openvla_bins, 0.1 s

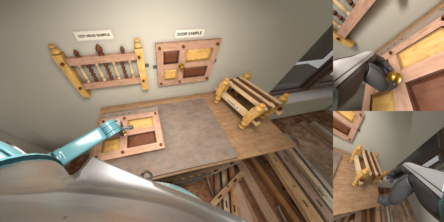R 549 24 354, 9 48 87, 41 -81 41, 58, tips 15 11 125, 21 84 126, 5 84 126. L -285 128 710, 1 64 77, 46 68 -57, 33, tips 15 -23 124, 24 -71 125, 6 -71 125. Base. Head 19 50. Camera 703, 0 -64 -77

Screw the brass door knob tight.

128 128 128 128 128 128 155 128 128 128 128 128 128 128 128 128 128 128 128 128 102 96 88 128 128 128 128 128 128 128 128 128 128 128 128 128 128
